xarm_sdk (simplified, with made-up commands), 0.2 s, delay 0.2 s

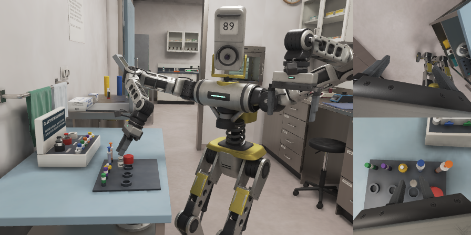R 487 -215 885, 45 -21 -87, -42 -91 0, 36. L 325 397 1119, 0 0 -100, 0 -100 0, 110. Base. Camera 1135 682 1268, -72 -66 -21, -68 74 3
right.set_servo_cartesian([486.7, -214.6, 885.3, 179.9, -29.8, -24.9])
right.set_gripper_position(282)
left.set_servo_cartesian([325.0, 396.5, 1118.6, -180.0, 0.0, 0.1])
left.set_gripper_position(850)
base.move(0.0, 0.0, 0.0)

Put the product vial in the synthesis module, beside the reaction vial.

right.set_servo_cartesian([486.7, -214.7, 876.2, 180.0, -29.8, -25.0])
left.set_servo_cartesian([324.8, 396.7, 1118.9, -180.0, 0.0, 0.1])
base.move(0.1, 0.0, 0.0)
